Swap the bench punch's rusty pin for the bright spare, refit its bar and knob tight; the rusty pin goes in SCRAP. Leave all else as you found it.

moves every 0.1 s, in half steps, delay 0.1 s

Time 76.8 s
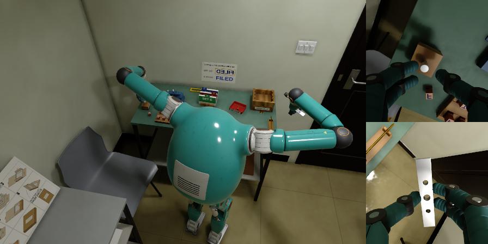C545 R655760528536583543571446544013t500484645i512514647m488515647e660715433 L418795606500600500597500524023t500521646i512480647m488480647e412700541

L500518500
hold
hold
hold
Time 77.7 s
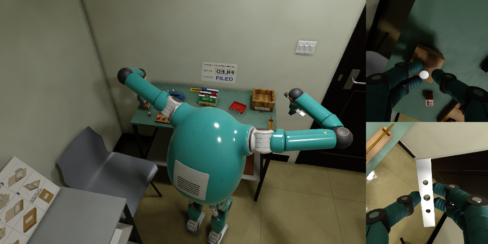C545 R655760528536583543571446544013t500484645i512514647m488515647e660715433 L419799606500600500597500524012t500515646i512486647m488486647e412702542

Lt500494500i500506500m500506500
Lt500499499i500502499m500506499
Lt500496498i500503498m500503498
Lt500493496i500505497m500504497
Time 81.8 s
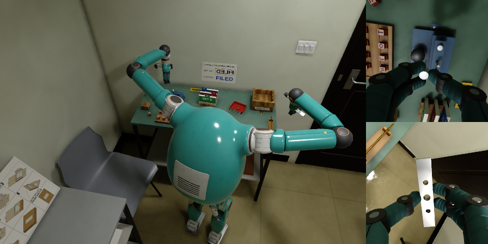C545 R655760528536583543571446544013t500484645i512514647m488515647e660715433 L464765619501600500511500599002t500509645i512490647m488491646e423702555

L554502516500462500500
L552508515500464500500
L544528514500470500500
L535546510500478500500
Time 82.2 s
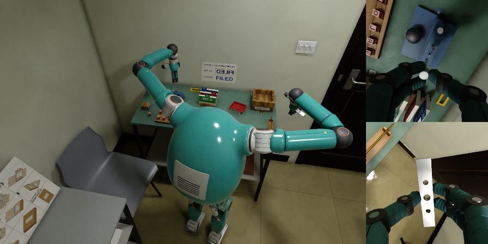C545 R655760528536583543571446544013t500484645i512514647m488515647e660715433 L476766623501600500484500599002t500509645i512490647m488491646e430704562

L517546505501488498500
L504534502501496498500
L498516499
L501506498
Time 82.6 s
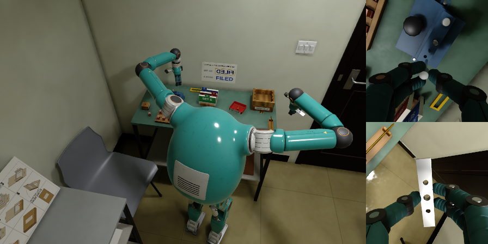C545 R655760528536583543571446544013t500484645i512514647m488515647e660715433 L479775624502600500476501597002t500509645i512490647m488491646e433708564

hold
L500500500
hold
L499504502496500500500
L499512502492500499500
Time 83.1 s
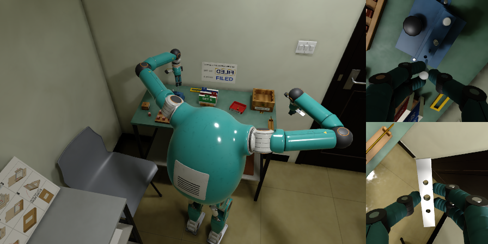C545 R655760528536583543571446544013t500484645i512514647m488515647e660715433 L479775624502600500476500597002t500509645i512490647m488491646e433708565

L499516502492500499500
L500512500
L500510500498500499500
L500510500
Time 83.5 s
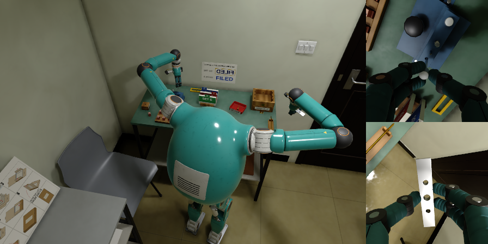C545 R655760528536583543571446544013t500484645i512514647m488515647e660715433 L479778624503600495476505597002t500509645i512490647m488491646e435710566

hold
L500502500
hold
hold
L500502500
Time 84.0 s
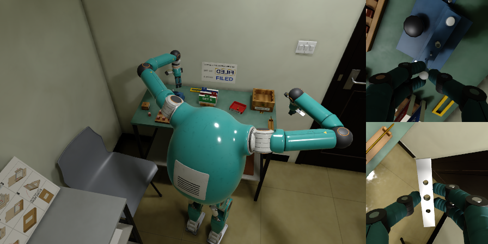C545 R655760528536583543571446544013t500484645i512514647m488515647e660715433 L479780624503600495476506597002t500509645i512490647m488491646e435710566

L500506500
L500508500
L500508500
L500508500
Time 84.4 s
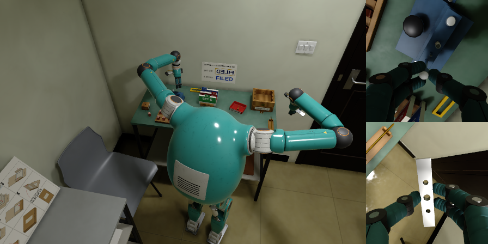C545 R655760528536583543571446544013t500484645i512514647m488515647e660715433 L479781624503600495476506597002t500509645i512490647m488491646e435711566

L500506500
Lt500493497i500509496
hold
L500500500
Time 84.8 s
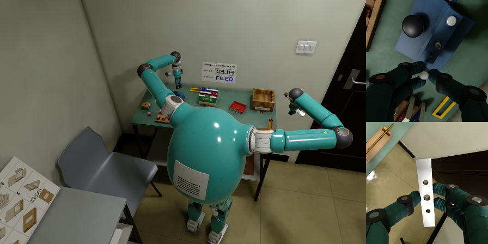C545 R655760528536583543571446544013t500484645i512514647m488515647e660715433 L479782624503600495476506597002t500509645i512490647m488491646e435711567

hold
L500502500
L500516500
L500530500
L498536499
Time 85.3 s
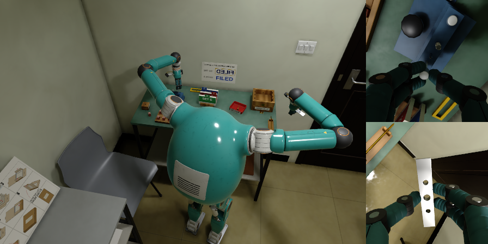C545 R655760528536583543571446544013t500484645i512514647m488515647e660715433 L479784624503600495476506597002t500510645i512490646m488492646e435712567

L498534499
L500528500
L500522500
hold
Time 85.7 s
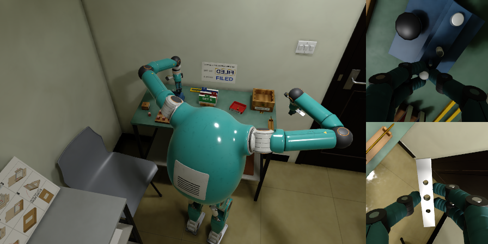C545 R655760528536583543571446544013t500484645i512514647m488515647e660715433 L479791624503600495476506597002t500510645i512490646m488492646e436715567

L500502500
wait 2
Lt500496499i500504498m500502499
L500502500500498500500t500499500i500501500m500501500
Lt500502500i500499500m500498500
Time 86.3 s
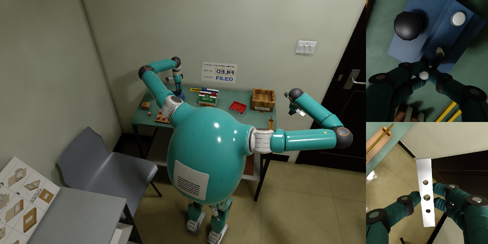C545 R655760528536583543571446544013t500484645i512514647m488515647e660715433 L479792624503600495476506597002t500510645i512490647m488491646e436715567

Lt500503500i500498500m500497500
Lt500505500i500497500m500496500
Lt500510500i500492499m500491500
Lt500520500i500482499m500481499
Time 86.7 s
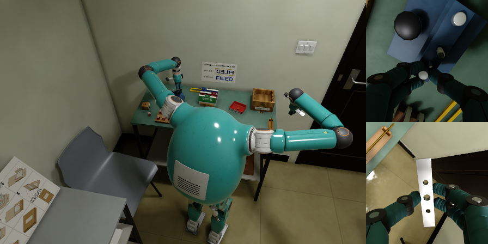C545 R655760528536583543571446544013t500484645i512514647m488515647e660715433 L479792624503600495475506597006t500511645i512487647m488488646e436715567

L500496500t500529500i500477500m500477500
L500474500t500522500i500480500m500480500
L500448500500504500500t500511500i500488500
L494434498502510501500i500495500e491466490
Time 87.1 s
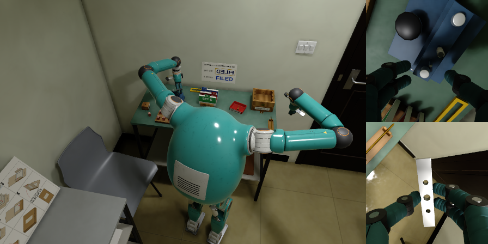C545 R655760528536583543571446544013t500484645i512514647m488515647e660715433 L479790624503600495475506597053t500537645i512467647m488467646e436714567

L487432495504518502500
L481440492506528500500
L478452491508534501500
L478466491507536503500
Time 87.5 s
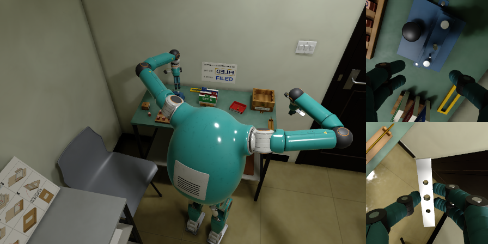C545 R655760528536583543571446544013t500484645i512514647m488515647e660715433 L476776623502600498489502599061t500540645i512462647m488462646e432708564

L480476492507536503500
L480482492507536503500
L480486492507536505500
L481490492507536505500
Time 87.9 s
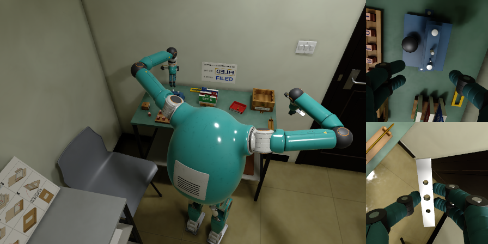C545 R655760528536583543571446544013t500484645i512514647m488515647e660715433 L472770621500600504516496599061t500540645i512462647m488462646e427704559

L481492492507536505500
L481492492507536505500
L481492492506536507500
L481494492506534507500
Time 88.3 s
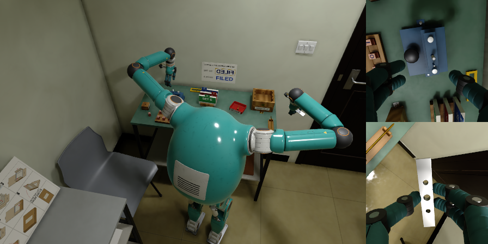C545 R655760528536583543571446544013t500484645i512514647m488515647e660715433 L467768620497599510543492590061t500540645i512462647m488462646e423703555

L481496492508534507500
L484496491507536509500
L481494492505536509500
L481494492505536509500
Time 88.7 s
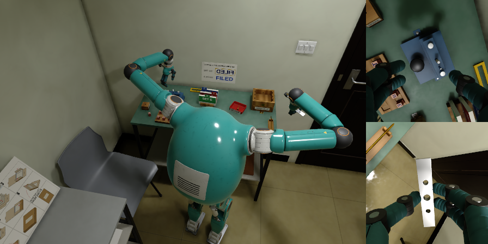C545 R655760528536583543571446544013t500484645i512514647m488515647e660715433 L463766618494598516566491575061t500540645i512462647m488462646e419701551

L481496492505534509500
L481496492504534510500
L483496493504536510500
L481496492504536510500
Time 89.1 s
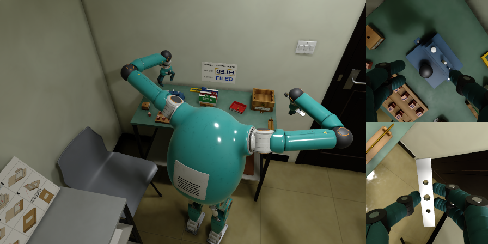C545 R655760528536583543571446544013t500484645i512514647m488515647e660715433 L459765617493597522584494554061t500540645i512462647m488462646e416699547

L482496491504534512500
L481496492505534513500
L481496492505534513500
L481496492504534512500
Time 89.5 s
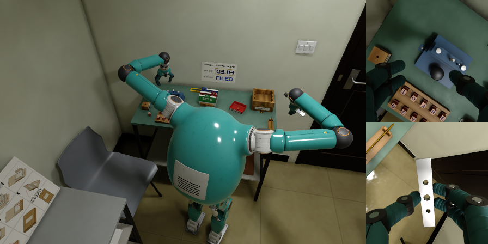C545 R655760528536583543571446544013t500484645i512514647m488515647e660715433 L455764615490595528596501530061t500540645i512462647m488462646e414697542

L483494493503534514500
L483496493503534514500
L481496492505532515500
L482496491504532517500
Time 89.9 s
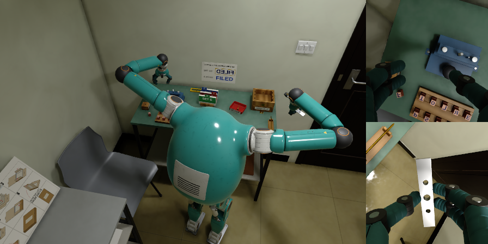C545 R655760528536583543571446544013t500484645i512514647m488515647e660715433 L451763614488593534599511504061t500540645i512462647m488462646e411696537

L481494492502534516500
L481496492502534516500e489498478
L481496492502532516500
L483496493502532516500
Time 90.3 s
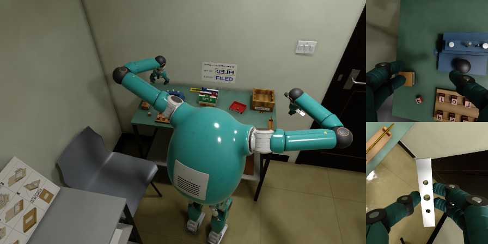C545 R655760528536583543571446544013t500484645i512514647m488515647e660715433 L447762612486591539595524480061t500540645i512462647m488462646e409694532

L481496492503532519500
L481496492503532519500
L481494492501532518500
L481496492501530520500
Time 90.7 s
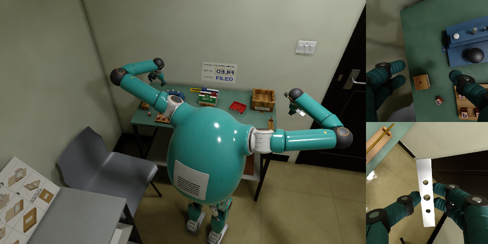C545 R655760528536583543571446544013t500484645i512514647m488515647e660715433 L443761611484588545583537458061t500540645i512462647m488462646e407693527

L483496493501530520500
L483496493501530520500
L484496491501528520500
L486496492502524516500
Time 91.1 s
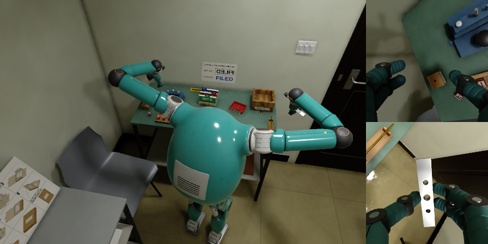C545 R655760528536583543571446544013t500484645i512514647m488515647e660715433 L439760609482585550565548441061t500540645i512462647m488462646e406691523

L489498495502518512500
L494498500500510506500
L498500499
hold
